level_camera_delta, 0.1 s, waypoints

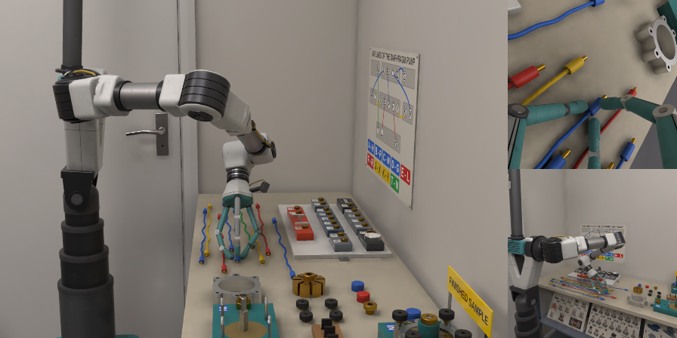R -41 568 1607, 1 74 -67, -87 -33 -37, 19, tips 0 -13 198, 15 9 200, -13 10 199. Base. Camera 583, 0 21 98, 100 0 0

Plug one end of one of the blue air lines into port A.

R498507498501500501504t500495502i500500500m498497501 B500500500
